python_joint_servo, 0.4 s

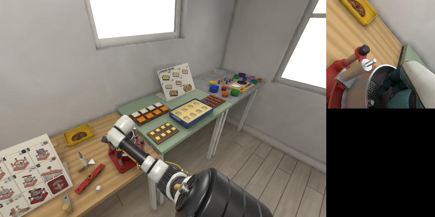R joints 20 26 89 6 -75 13, 523 -455 142, -5 -17 -98, 95 -31 0, 11, tips 15 29 124, 15 65 125, 7 45 68, -10 41 61, -22 41 55. Torso joints 445. Base. Camera 38 -81 746, 43 -71 -56, -86 -52 0
arm.servo_j([0.350, 0.447, 1.546, 0.102, -1.313, 0.234])
arm.gripper.move(0.011)
arm.move_thumb(0.015, 0.029, 0.124)
arm.move_index(0.015, 0.065, 0.125)
arm.move_middle(0.007, 0.045, 0.068)
arm.move_ring(-0.010, 0.041, 0.061)
arm.move_little(-0.022, 0.041, 0.055)
torso.move(0.445)
base.move(0.000, 0.000, 0.000)

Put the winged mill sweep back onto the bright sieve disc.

arm.servo_j([0.411, 0.487, 1.638, 0.145, -1.464, 0.226])
arm.gripper.move(0.012)
arm.move_thumb(0.015, 0.027, 0.124)
arm.move_index(0.015, 0.066, 0.125)
arm.move_middle(0.007, 0.043, 0.073)
arm.move_ring(-0.010, 0.041, 0.064)
arm.move_little(-0.021, 0.039, 0.059)
base.move(0.000, 0.000, -0.001)
